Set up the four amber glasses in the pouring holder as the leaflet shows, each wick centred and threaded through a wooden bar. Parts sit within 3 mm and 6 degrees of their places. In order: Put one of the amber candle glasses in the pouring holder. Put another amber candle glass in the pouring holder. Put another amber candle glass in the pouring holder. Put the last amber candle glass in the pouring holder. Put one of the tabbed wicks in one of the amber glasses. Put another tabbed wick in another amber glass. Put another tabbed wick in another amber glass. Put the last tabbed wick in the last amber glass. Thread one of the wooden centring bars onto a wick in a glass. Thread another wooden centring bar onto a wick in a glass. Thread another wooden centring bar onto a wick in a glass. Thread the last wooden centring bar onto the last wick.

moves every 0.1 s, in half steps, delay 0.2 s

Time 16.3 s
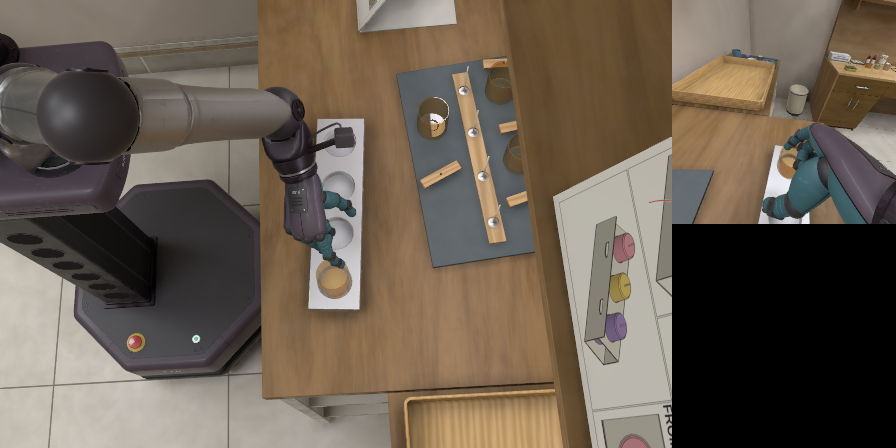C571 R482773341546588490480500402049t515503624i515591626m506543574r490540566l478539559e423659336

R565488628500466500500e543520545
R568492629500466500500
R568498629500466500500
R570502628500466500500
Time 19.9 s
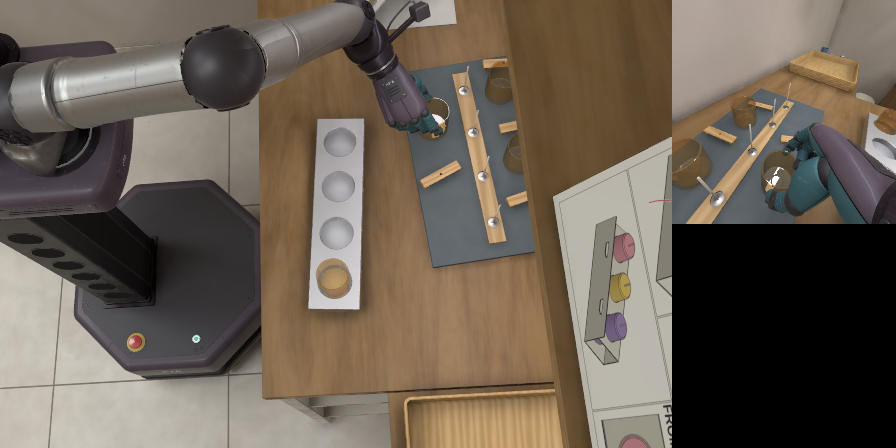C571 R520787399545589511524500403034t515512624i515579626m506543574r490540566l479539559e450685364

Rt501519497i502482497m500500497r500500497l501501498
Rm500500497l501501498
Rm500500497r500500497l501501498
Rm500500497r500501497l500500498
hold
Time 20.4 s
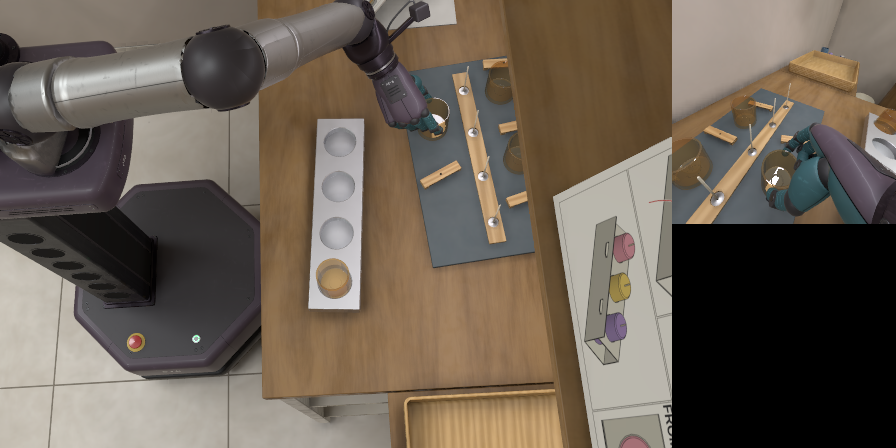C571 R520787399545589511525500403032t515514624i515578626m506543568r490540561l479540555e450685364

Rm500500497r500501497l500500498
R496496497
R492480493
R484464481m500501498r500501499l500501499
R464454460500506500500
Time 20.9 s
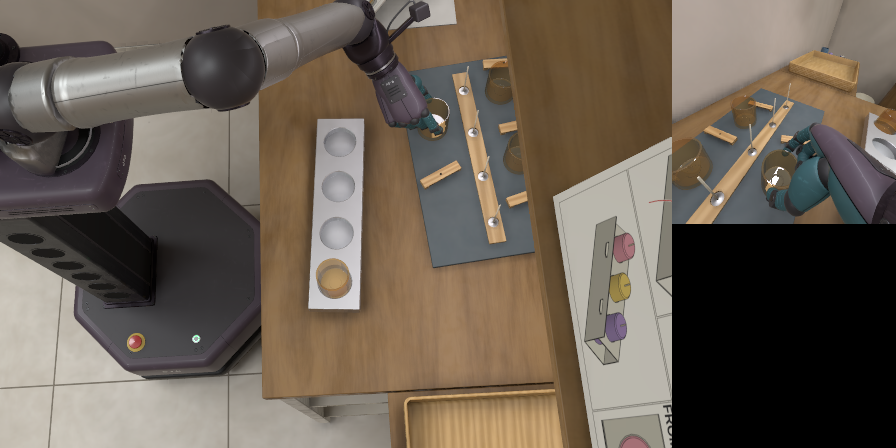C571 R520787399545589511525500403032t515514624i515578626m506544564r490541557l478541552e450685364

R442454435500514500500
R423460415500522500500
R413468403500526500500
R408476399500528500500e457452446
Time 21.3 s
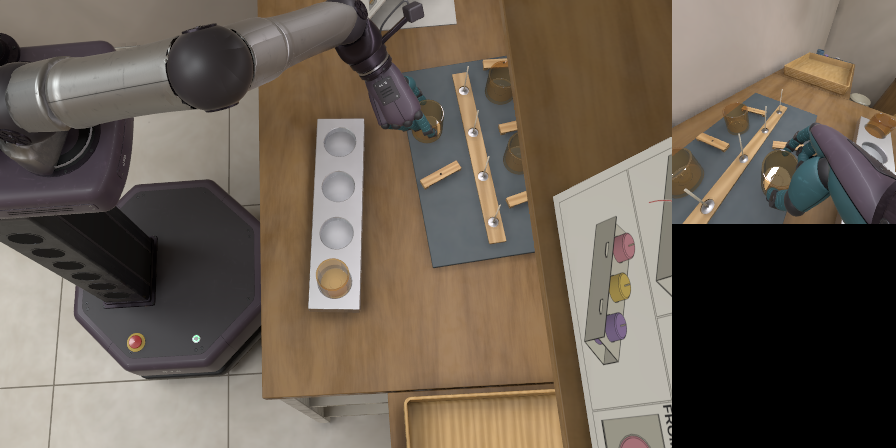C571 R516781394545589510522500402032t515514624i515578626m506544563r490542556l478542551e447679361

R406482395500530500500
R406488395500532500500
R406492395500532500500
R405496396500532500500
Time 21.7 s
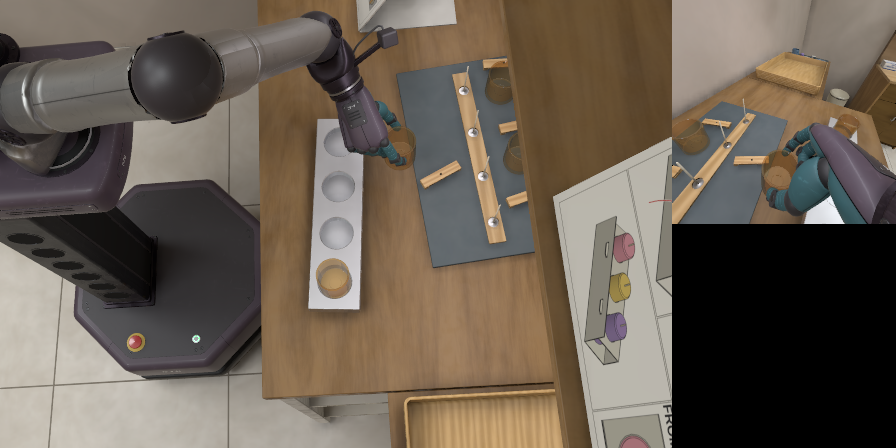C571 R502777379547588504508500400032t515514624i515578626m506544563r490542556l478542551e440670353

R405500398500530500500
R409506400500528500500
R417512407498524501500e468486458
R433518426
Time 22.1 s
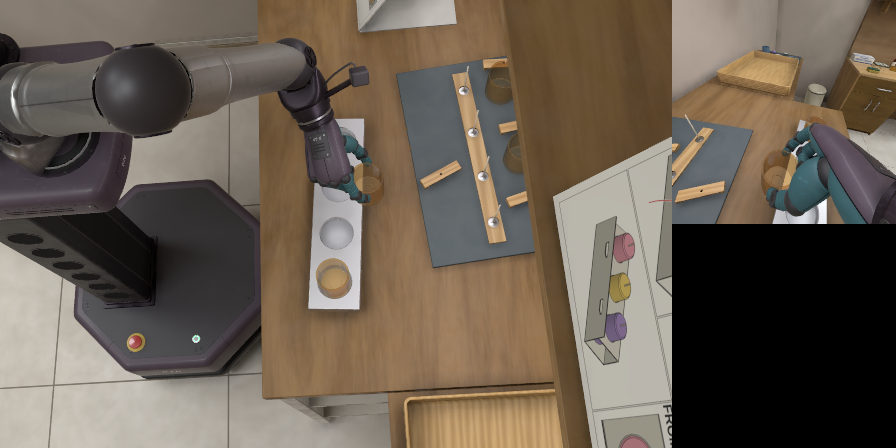C571 R488776362547588496491500400032t515514624i515578626m506544563r490542556l478542551e433664346

R451522448
R471518470501504502500
hold
hold
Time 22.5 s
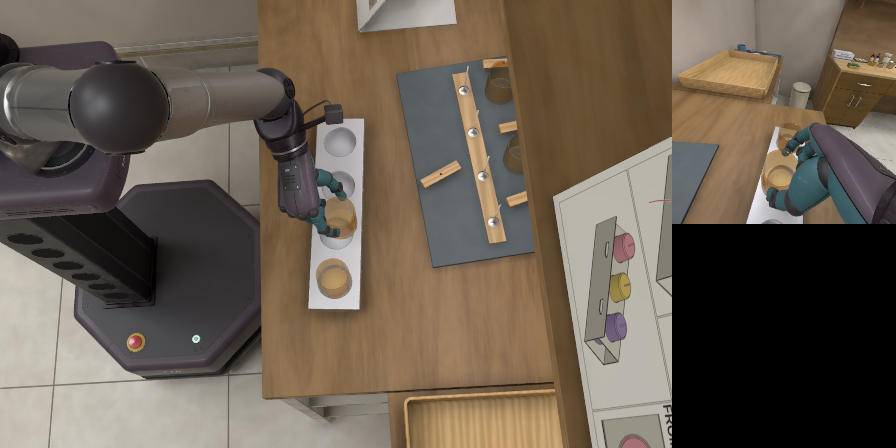C571 R477779350546588491481500402032t515514624i515578626m506544563r490542556l478542551e429663340

Rt502518498m500501500r500501499
hold
hold
R498500501
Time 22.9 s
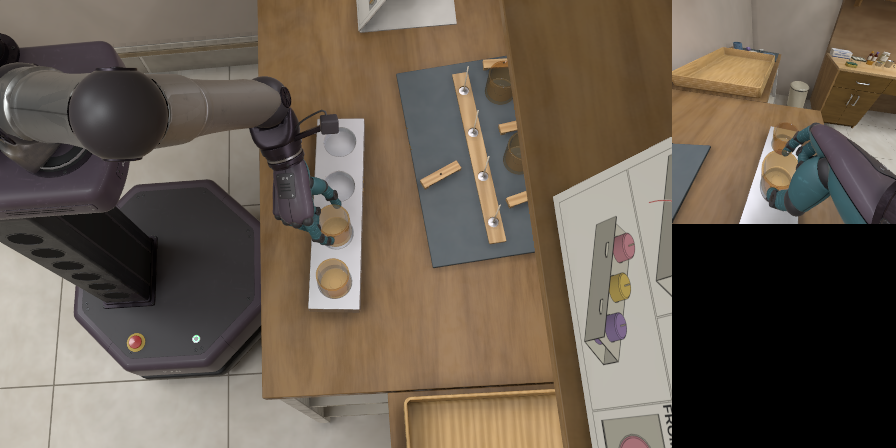C571 R475780348546589491480500402033t515514624i515578626m506545562r490542556l478542551e429663339

R498504501
R498508501
R498512501
R498514501
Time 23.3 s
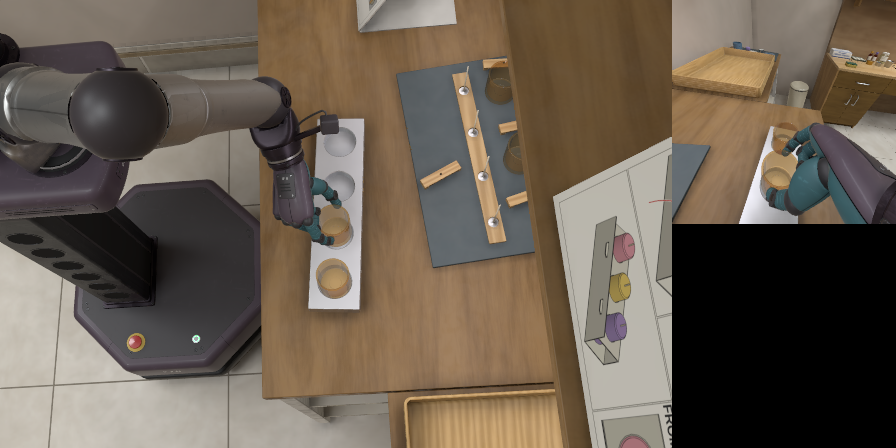C571 R475781348545589491480500402033t515514625i515578625m506545563r490543556l478542551e429664339

R498514501
R498514501
R497514499
R497514499499500498500
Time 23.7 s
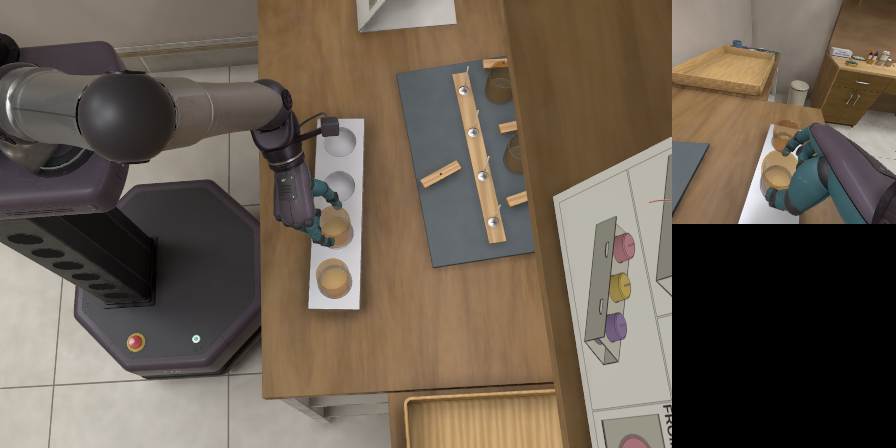C571 R475783348545589491480500402033t515514625i515578625m506545563r490543556l478542551e430665339

R497514499
R497514499
R498510501
hold
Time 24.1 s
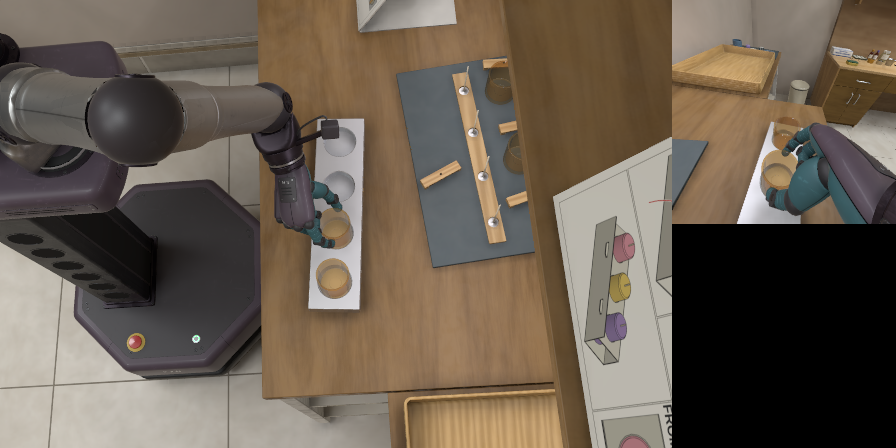C571 R475785348546588491480500402033t515514625i515578625m506545563r490543556l478542551e432667339

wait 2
Rt501510499i501490499
R500500500t500501500i500499500
Rt500498500i500502500
Rt500496500i500504500
Rt500492500i500508500m500499502r500499502l500499501
R497498499i500508500m500498506r500499504
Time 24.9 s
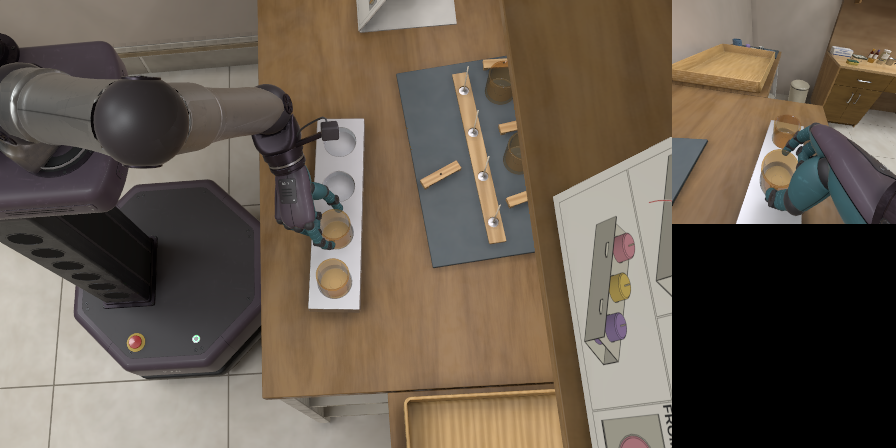C571 R475786348546588491480500402035t516513625i516580626m506545563r490543556l478542551e433669339

Rt499496500i499504500m500498507r500497504l501498505
Rm500499507r500499506l501499503
R500494500i500499500m500500506r500499503
R505478502r500500502l500500502
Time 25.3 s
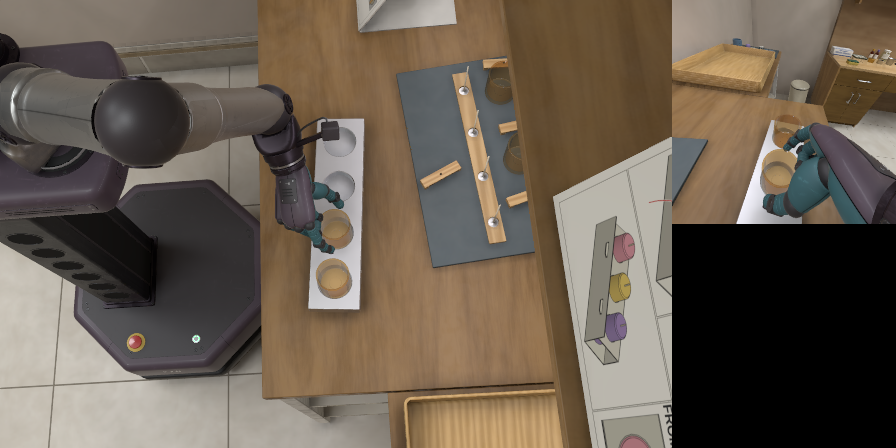C571 R475787348546588491480500402045t516506625i515588626m506543568r490541559l478540553e433669339

R515458503500498500500t500497500i500504500r500500502
R545446513500486500500
R576448522500474500500m500500501r500500502l500500502e479474504
R603456531502462499500r500500502e489486501
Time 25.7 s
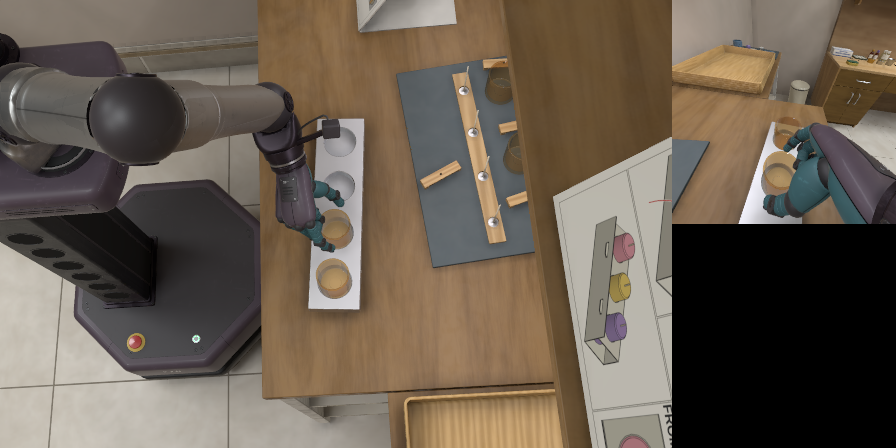C571 R476784348546588491480500402045t515505625i515588626m506543574r490540563l478539556e432667339

R616464535501454497500l500500502e496496497
R616472535501448497500
R613476532501446497500l501500501
R610482532501446497500
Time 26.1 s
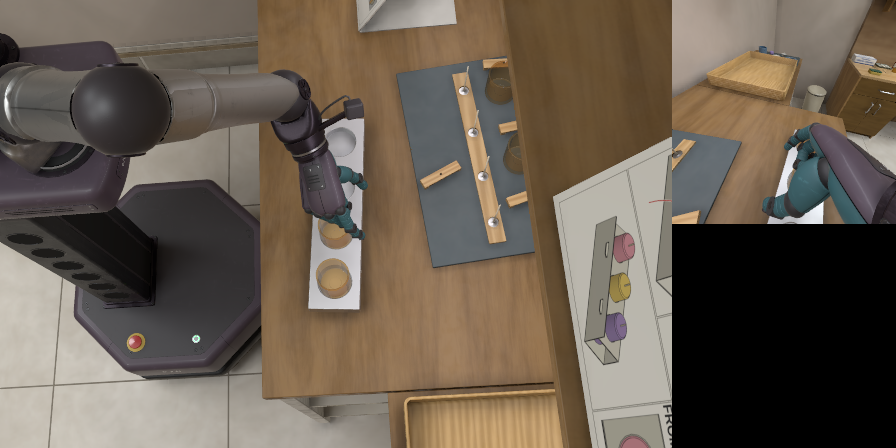C571 R490777352547588499497500400049t515503625i515591626m506543574r490540565l478539558e429663340

R608484531501446497500
R606486532501446497500
R606488532501446497500e513526487
R608490532501446497500e518532486
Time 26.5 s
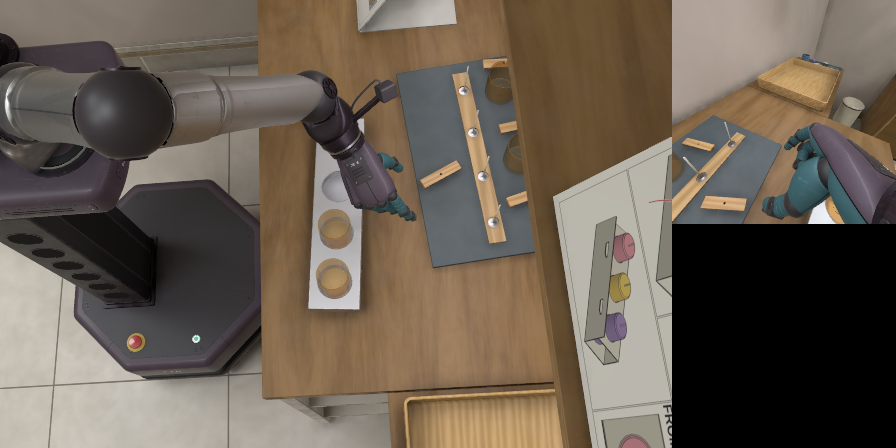C571 R508774358546588513525501403049t515503625i515591626m506543574r490540566l479539559e430664339

R609492534501448497500e523540488
R615494536501448497500
R618496539501448497500
R624502540501450497500
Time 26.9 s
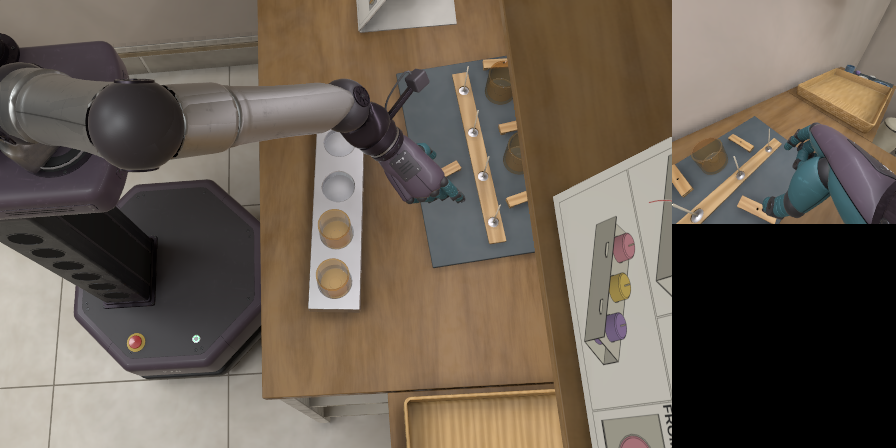C571 R525772364541588526552501414049t515503625i515591626m506543574r490540566l479539559e432669338

R621506540500454496500
R602512538500466496500
R576514531501478497500
R545512522
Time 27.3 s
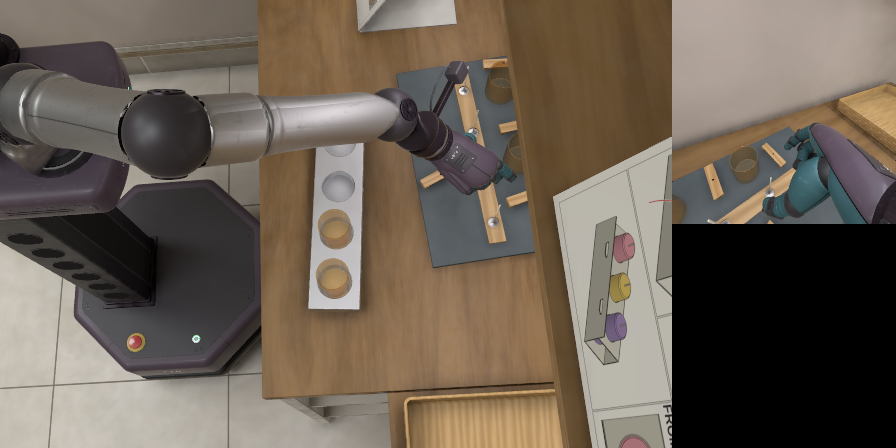C571 R543773370533587536573501431049t515503625i515591626m506543574r490540566l479539559e439677339

hold
R507502505
hold
R500500500
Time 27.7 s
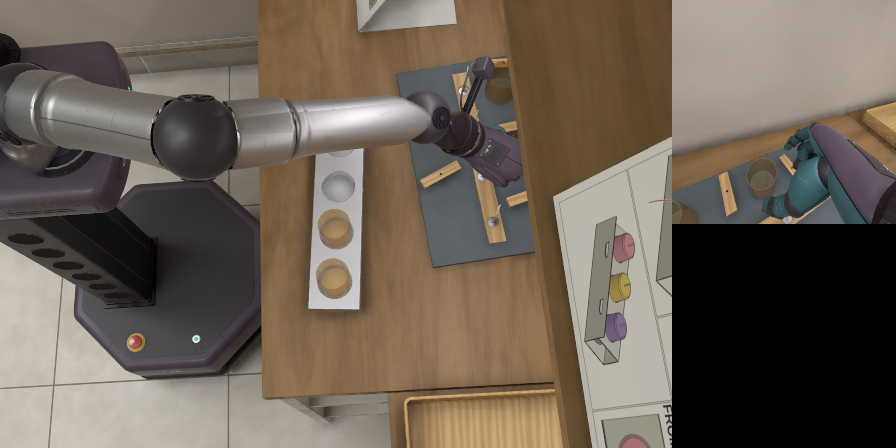C571 R553775374530587539579500439049t515503625i515591626m506543574r490540566l479539559e444685342

hold
R500502500t500502500i500497500
R504516507t500504500i500496500m500500499
R512532514t500502500i500497500m500501500
R516548523t500505500i500495500m500500499
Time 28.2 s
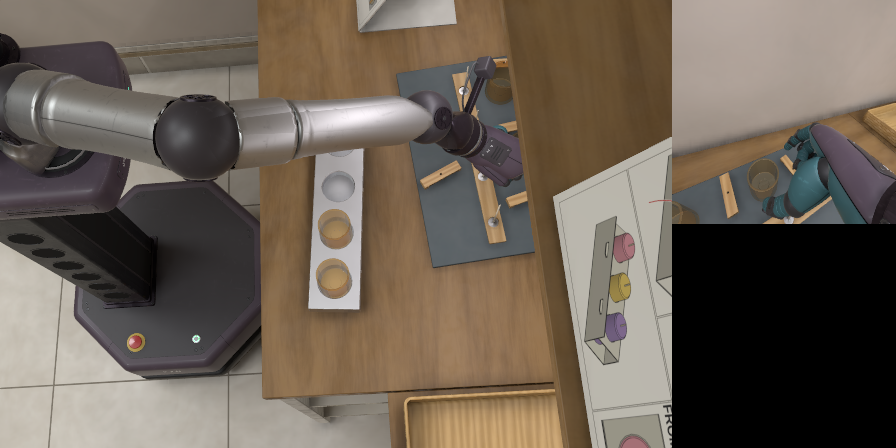C571 R554775374530587539579500439049t515503625i515591626m506543574r490540566l479539559e444685342

R520554526t500500499i501500500m500500501
R518550522t500499500i500501500
R514542520
R508526512
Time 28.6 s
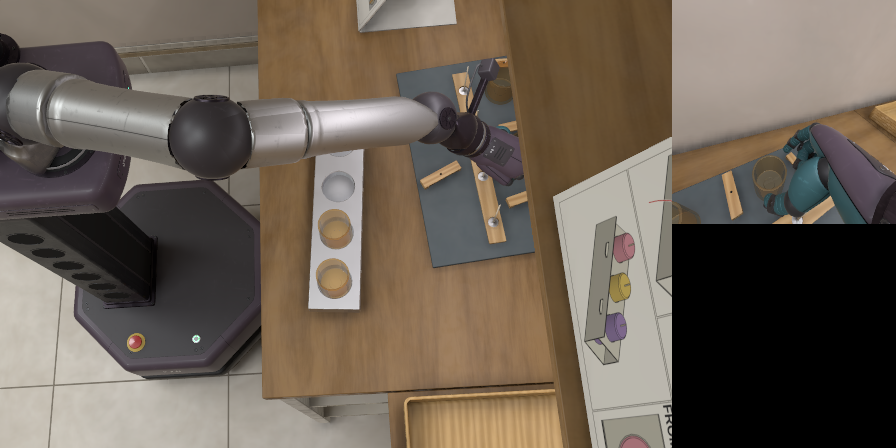C571 R556781377530587539579501439042t515507624i515586626m506544574r490540566l479539559e447690344

hold
hold
Rt500504500i500496500
R497500499
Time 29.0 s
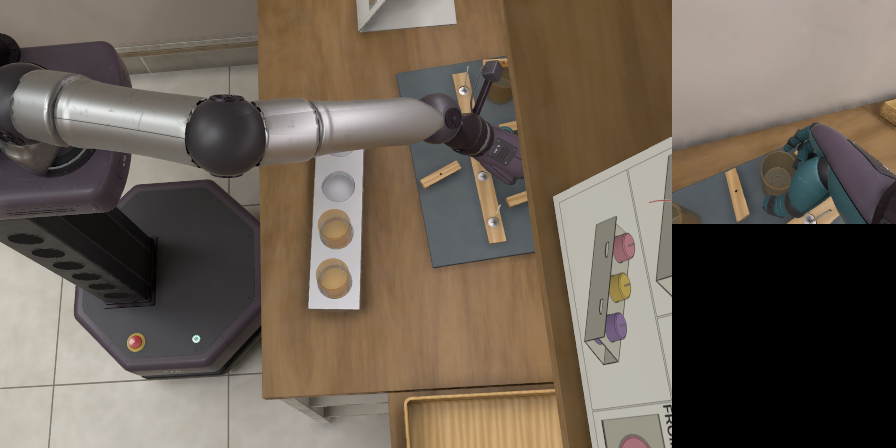C571 R558787380530587539579500439046t515505625i515588626m506543575r490540566l479539559e450695347

hold
Rt500503500i500496500
Rt500503500i500496500
Rt500503500i500496500
Rt500503500i500496500
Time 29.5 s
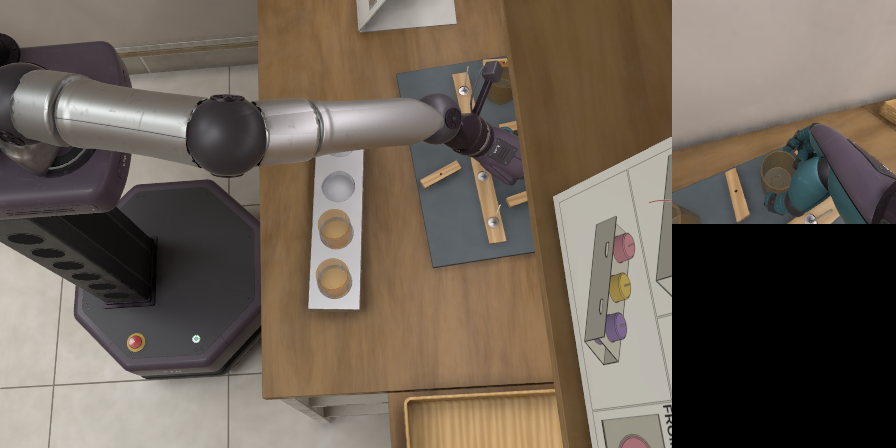C571 R558787380530587539579500439039t515509625i515583626m506543575r490540566l479539559e450695347

Rt500503500i500495500
Rt500499500i500495500
Rt500503500m500500499
Rt500510499i501491499m500500497r500500498l500500498
Rt501518498i502485497r500500497
Rt501519498i502484497m500500497l500500497
Rt501520497i502482496m500500497r500500497
Rm500500497r500500497l501501498
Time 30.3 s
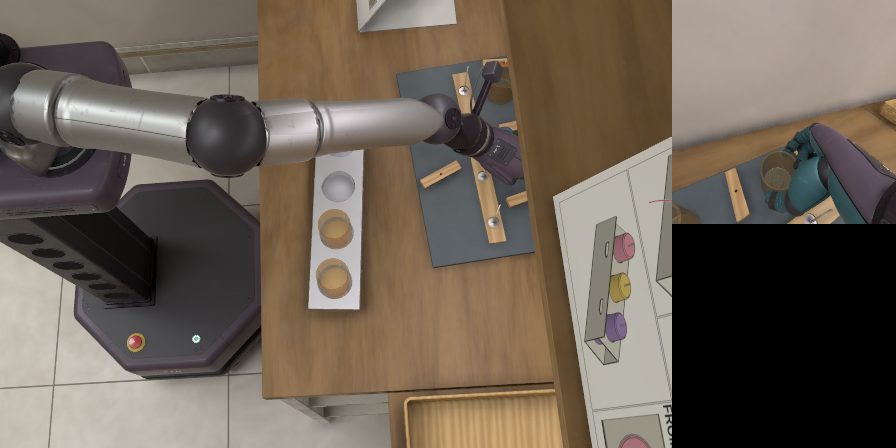C571 R558787380530587539579500439033t515512624i515577625m506544572r490540564l479539558e450695347

Rm500500497l501501498
Rm500500497r500500497l500501498
hold
Rm500500497r499501497l500500498
R498492501
R498468501m500500497l500501498
R497436499
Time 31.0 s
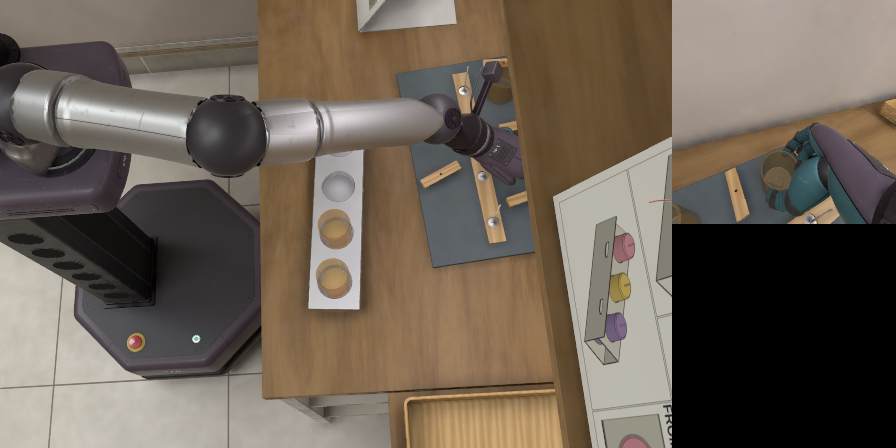C571 R558787380530587539579500439032t515513624i515577625m506544566r490540559l479541554e450695347

R495400498499502498500m500501498r500501499
R488374499499504498500
R468368498500510500500
R444372495500514500500t502519498r500501499l500500499
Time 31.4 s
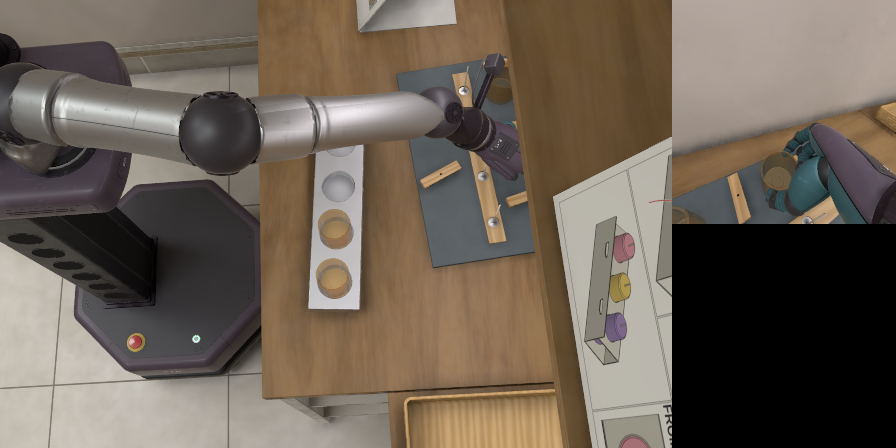C571 R558780379531587539579500438033t515513624i515577625m506544563r490541557l478542552e448691346

R411398489500518500500
R385426486500522500500e428390494
R368458482500524500500
R358484480501526502500
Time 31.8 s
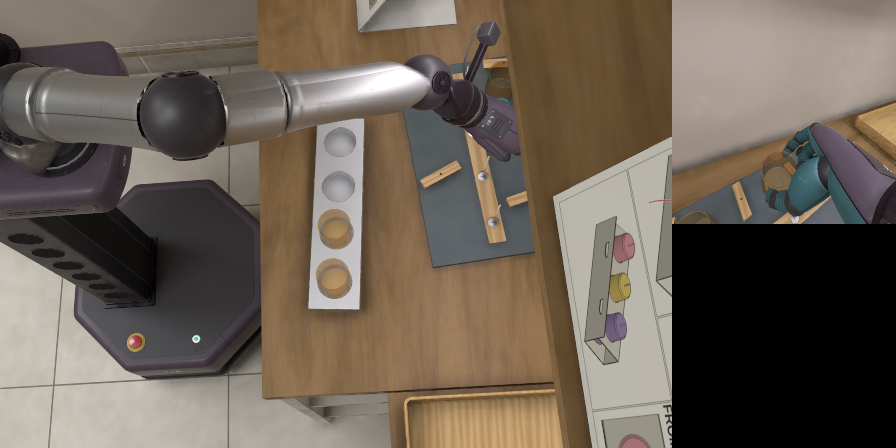C571 R552760379534587537575500433033t515513625i515577625m506545563r490542556l478542551e440675345

R353506480501528502500
R352522483501528502500
R354532482500528500500e455456505
R356540481500528500500e465470502
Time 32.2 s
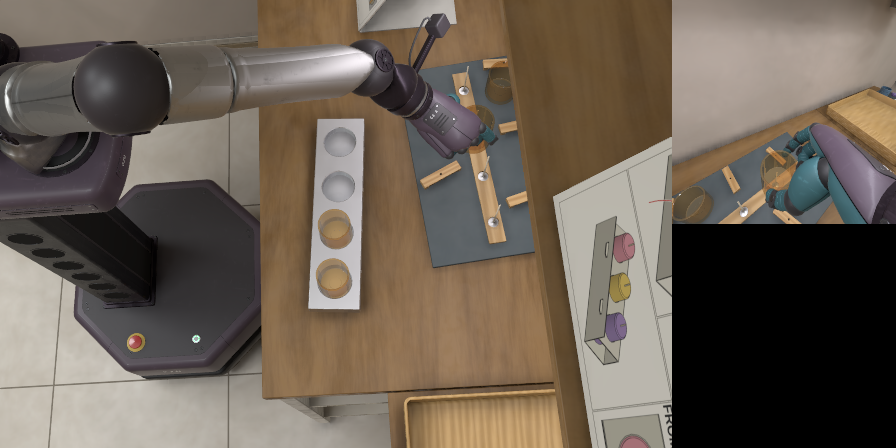C571 R531755376538587532565500424033t515513625i515577625m506545563r490542556l478542551e429660345

R359548482500528500500
R359554482501528502500
R362560485500526500500
R366564483500524500500
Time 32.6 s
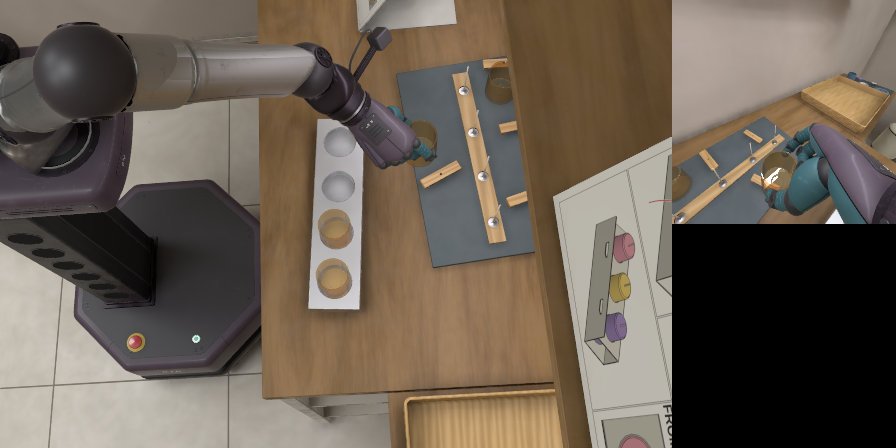C571 R509761373543587526552500415033t515513625i515577625m506545563r490542556l478542551e422654346

R374568486500522500500e525526492
R387568485501520502500e535536489
R411562489e538542487
R436552492
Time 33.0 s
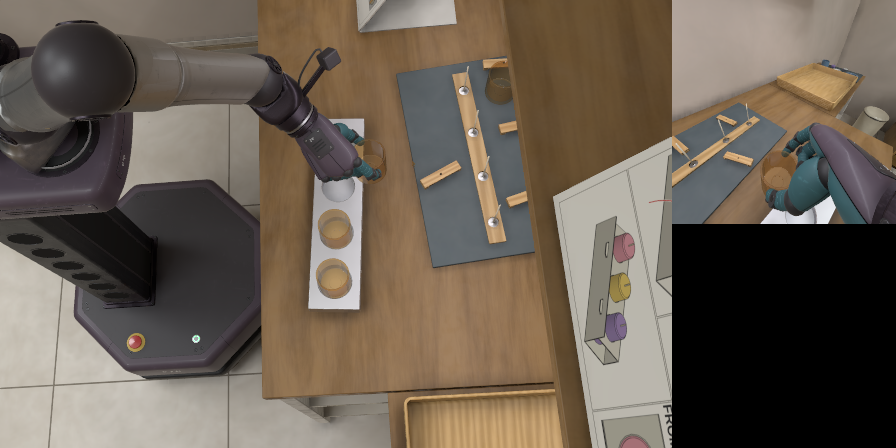C571 R489771371546586520540500409033t515513625i515577625m506545563r490542556l478542551e423654346

R462534497
hold
hold
hold
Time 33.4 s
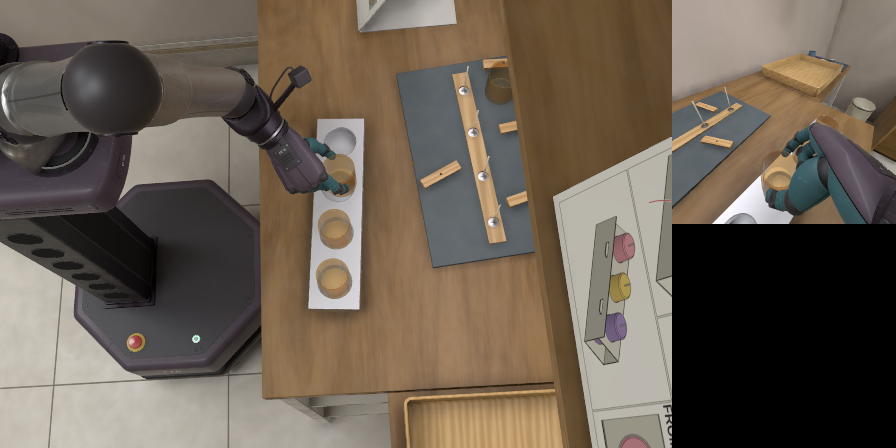C571 R477780369547587518535500406033t515513625i515577625m506545563r490542556l478542551e429660344

R497500499
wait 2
R497502499
R497506499
R497510499
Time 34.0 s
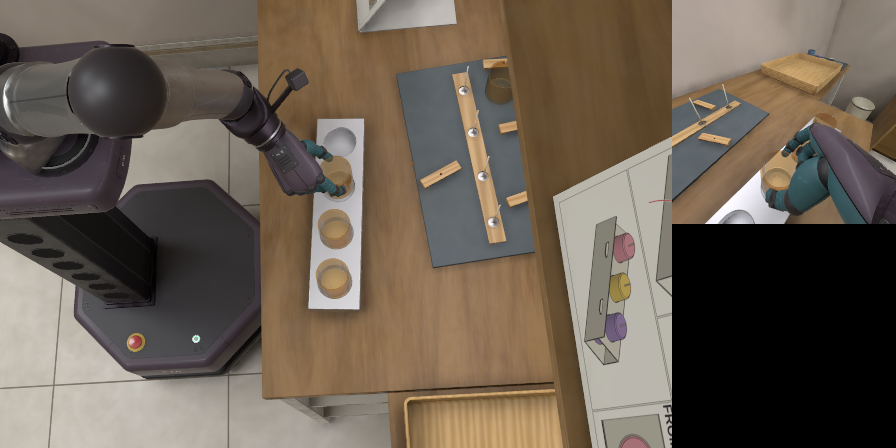C571 R476780369546587518535500406033t515513625i515577625m506545563r490542556l478542551e429661344

R497512499
R497514499
R498514501
R498514501
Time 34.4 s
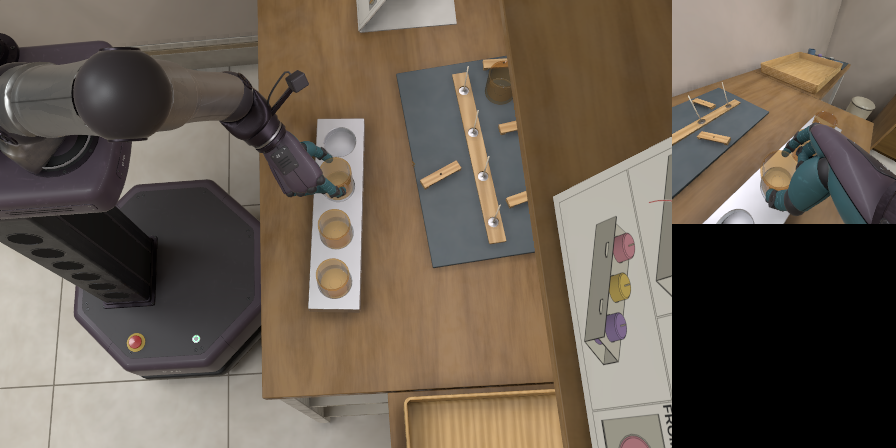C571 R476782369546587518535500406033t515513625i515577625m506545563r490542556l478542551e430662344

R499514498
R499514498
R497514499
R497512499
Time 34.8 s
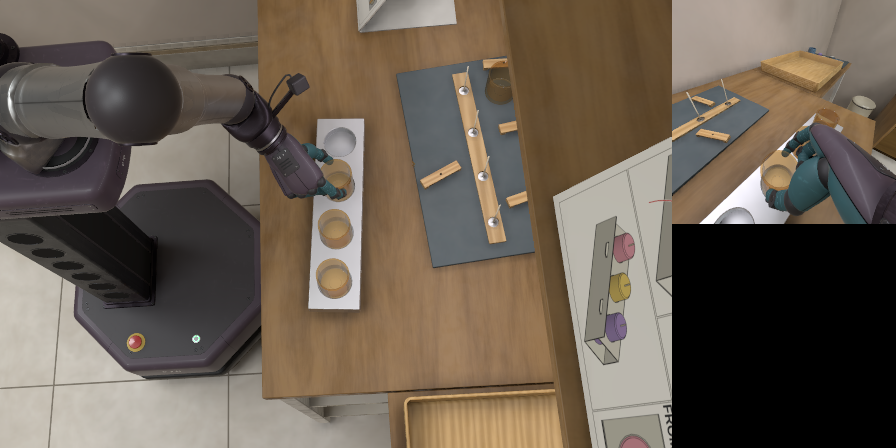C571 R476784369546587518535500406033t515513625i515577625m506545563r490542556l478542551e432665343

R497508499499500498500
hold
hold
hold
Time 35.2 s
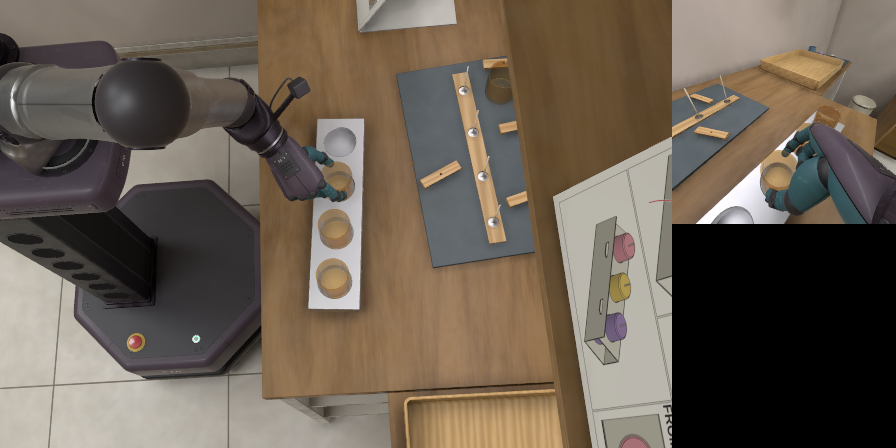C571 R476786369546587518535500406033t516513625i515577625m506545563r490542556l478542551e434667343

hold
R498500501t501511499i501490499
Rt500501500i500499500
R500498500t500498500i500502500
Rt500496500i500504500
Rt499492500i500509500m500499502r500499502l500499501
Ri500509500m500499506r500499504l500499504
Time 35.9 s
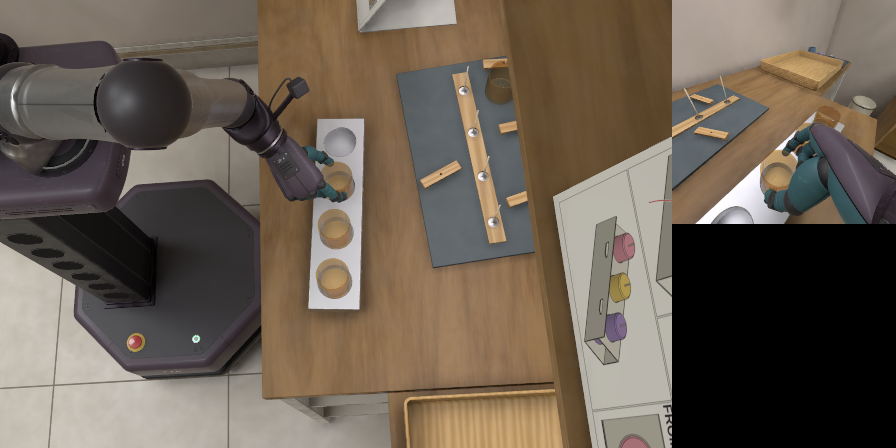C571 R476786369547587517535500406037t516510625i515580625m506545563r490542556l478542551e434667343

Rt499497500i500505500m500498507l500499503
Rt500501500m500499507r500499506l501499505
R498496501t500502500m500500505r500499505
R501478502m500501504r500499505l500500503
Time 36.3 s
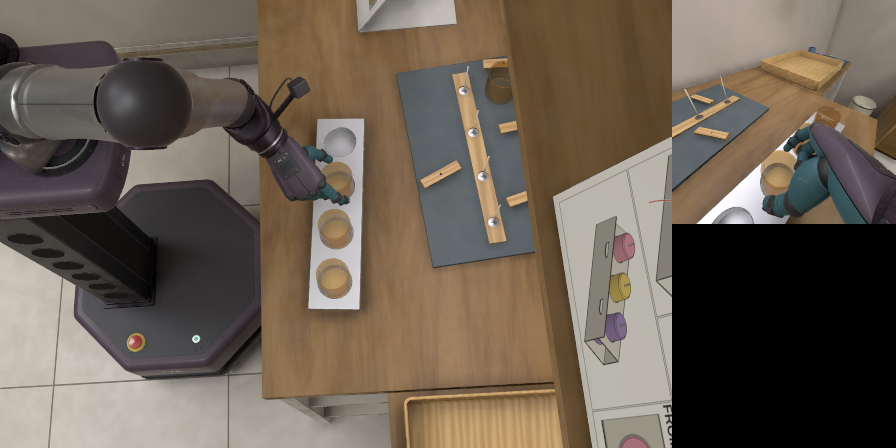C571 R477786369547587517535500406045t515505625i515587625m506543570r490541560l478540555e434667343

R509460509t500497500i500504500r500500502l500500502
R537448524r500500502
R564448542e484470526
R592454558t500498500l501500501e503488532
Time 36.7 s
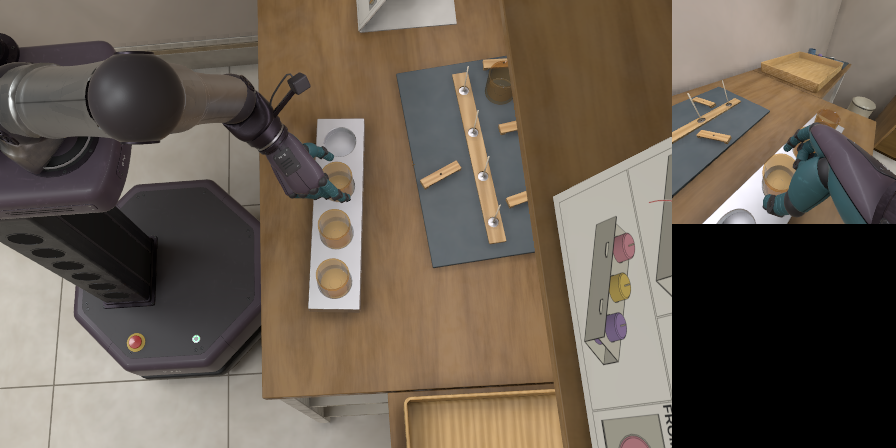C571 R478782370547587517535500406048t515504625i515590625m506543574r490540565l478540558e431663345

R608462571500498500500e518504536
R615470576e531516538
R619474579l500499501e539528541
R620478578500498500500
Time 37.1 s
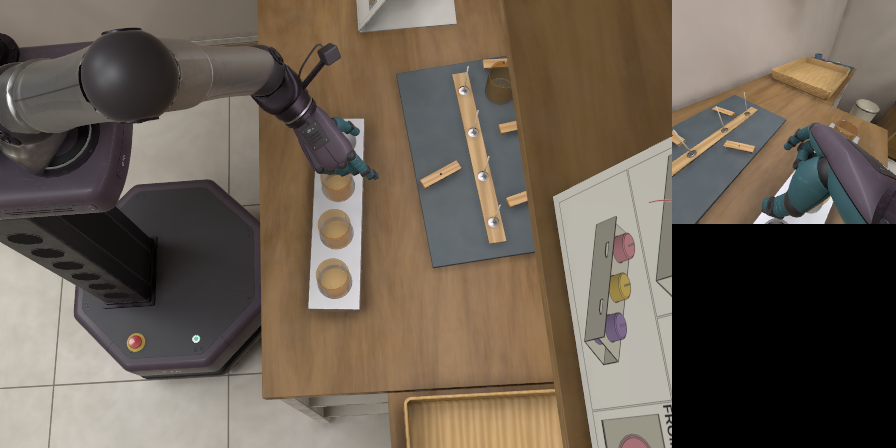C571 R492776378547587517535500406050t515502625i515591625m506544574r490540566l479540559e432661349

R620482578500496500500
R620484578
R622488577
R622492577500498500500
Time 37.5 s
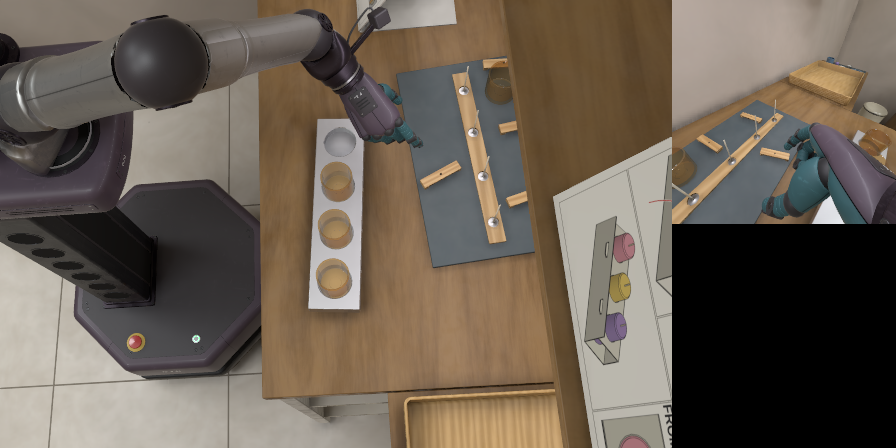C571 R511773391546587518537500407050t515502625i515591625m506544574r490540566l479539560e438666355

R622496577
R617500575502498499500
R609504568502498499500
R588510554
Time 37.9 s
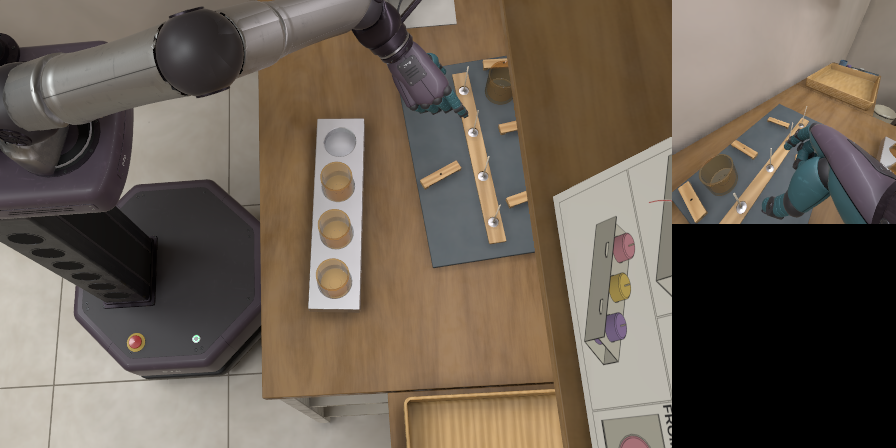C571 R530772403545587518537500407050t515502625i515591625m506544574r490540566l479539560e446675364

R566514538
R538512521
R518506509
R505502502
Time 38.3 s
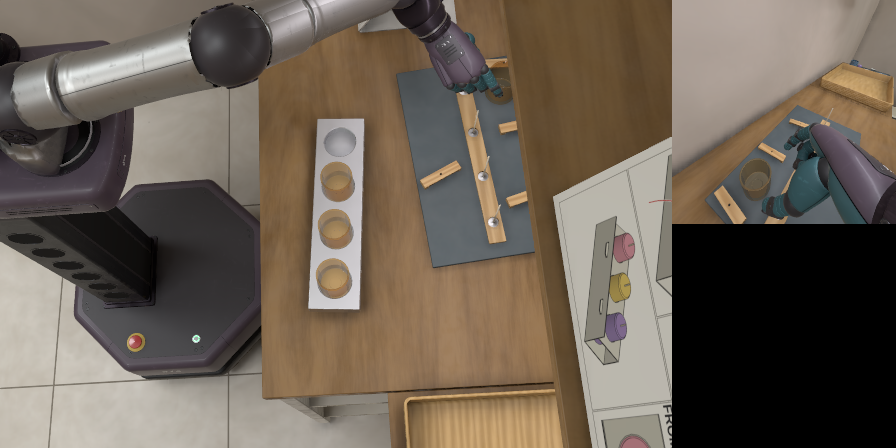C571 R545774412545587519538500408050t515502625i515591625m506544574r490540566l479539560e452688374

hold
hold
hold
R508514503i500498500
R519532506t500506500i500492500m500500499r500500499l500500499
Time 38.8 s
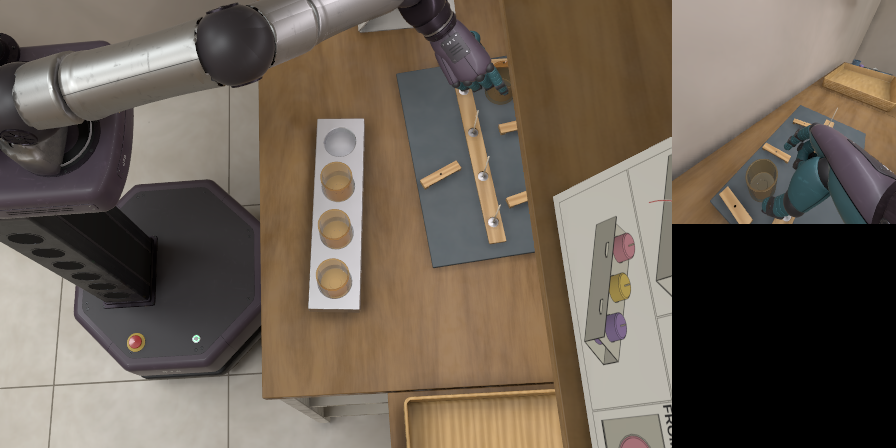C571 R546775412546587519538500408050t515502625i515591625m506544574r490540566l479539560e452689375

R528548511t499500500i500498500m500500501r499500500l501500500
R530556511t500508500i500492500m500500499r500500499l500501499
R527550509t500500499i500502500m500500501r500500501l500500501
R522542507
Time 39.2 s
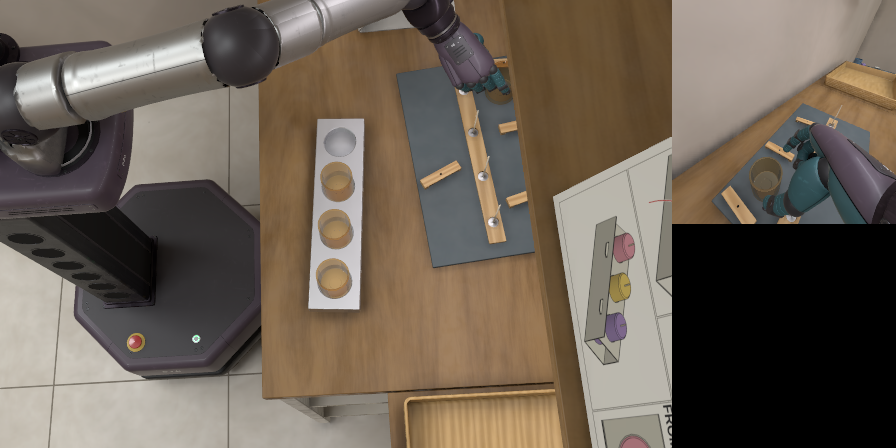C571 R548779413545587519538500408045t515505625i515586625m506544574r490540566l479539559e454693377

R513526503
Ri500502500
Rl501500499
Rt500506501i500495500
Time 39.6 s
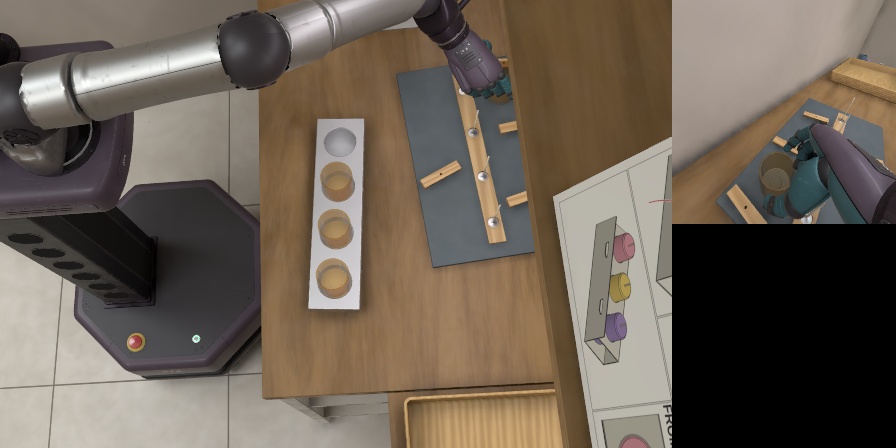C571 R552786415545587519538500408045t515505624i515587625m506544574r490540566l478539560e456701380

R499498498i500496500
Rt500506500i500496500
Ri500495500
Rt500503500
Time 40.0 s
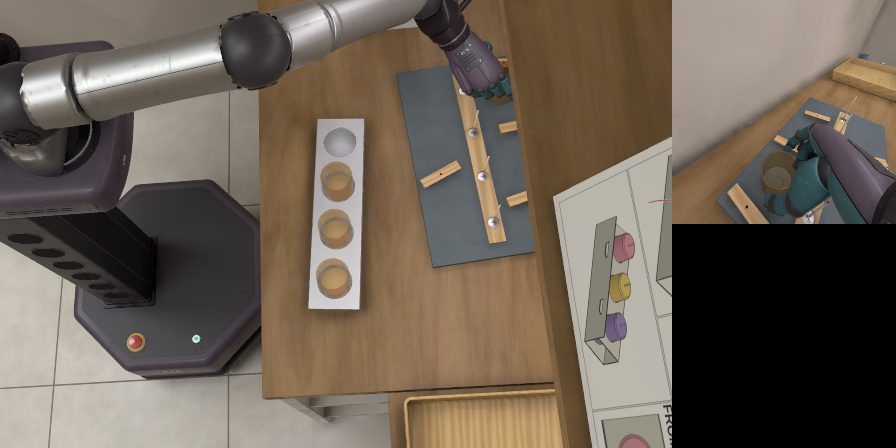C571 R552787415546587519538500408040t515509625i515585626m506544574r490540566l479539559e456701381

Rt500503500i500495500
Rt500504500i500495500
Rt500502500i500497500r500500499
Rt500509499i500491499m500500498r500500498l500501499
Rt501515498i502485498m500500497r500500497l500500497
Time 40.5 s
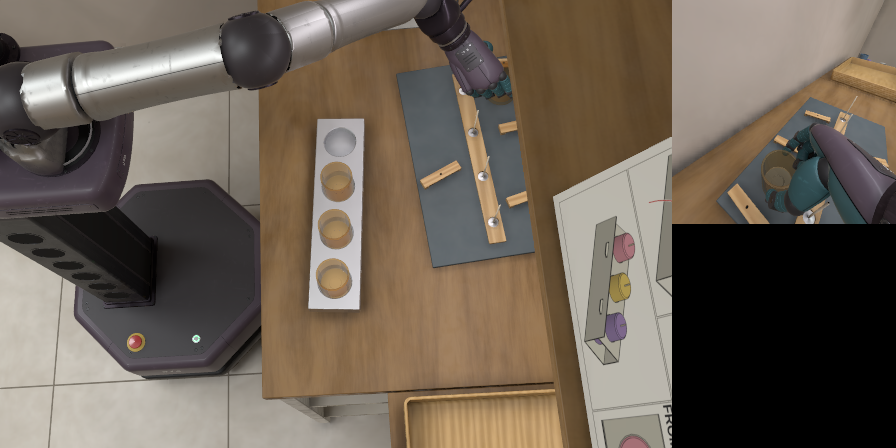C571 R553787415546587519538500408034t515513624i515579626m506544574r490540566l479539559e456701381

Rt501517498i502483497m500500497r500500497
Rt501519498i502481497m500500497r500500497l501500497
Rm500500497r500500497
Rt501518497m500500497r500500497l501501498
Rm500500497r500500497l500500498
hold
